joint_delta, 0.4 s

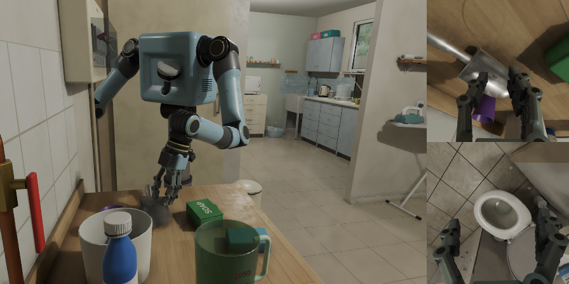R joints 25 24 85 23 -110 -2, 486 -406 60, 0 0 -100, 0 100 0, 104. L joints 13 21 100 29 -94 6, 490 319 44, 28 -15 -95, 1 99 -15, 33. Torso joints 538. Camera 1059 819 407, -84 -49 -25, -51 86 4

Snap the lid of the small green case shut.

L513520539524454525500
